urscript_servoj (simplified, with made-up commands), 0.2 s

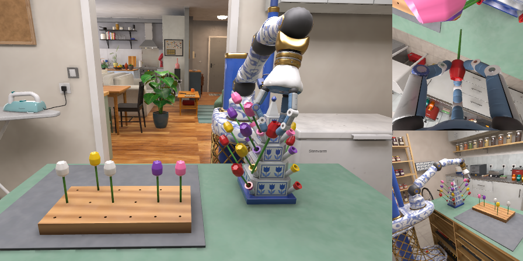R joints -2 51 -11 42 -1 74 -83, 722 -67 291, 22 -18 -96, 21 97 -13, 27, tips 0 -22 146, 19 11 146, -18 10 146. Torso joints 584. Base. Camera 1288 -275 452, -96 3 -28, 3 100 1
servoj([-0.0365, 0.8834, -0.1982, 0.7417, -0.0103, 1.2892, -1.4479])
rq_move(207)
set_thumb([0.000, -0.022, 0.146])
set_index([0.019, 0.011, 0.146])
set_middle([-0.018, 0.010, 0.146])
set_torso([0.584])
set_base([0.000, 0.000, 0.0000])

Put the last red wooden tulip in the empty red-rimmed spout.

servoj([-0.1741, 0.8699, -0.2689, 0.8249, -0.0197, 1.2867, -1.3569])
rq_move(233)
set_thumb([0.000, -0.013, 0.143])
set_index([0.008, 0.004, 0.141])
set_middle([-0.007, 0.004, 0.142])
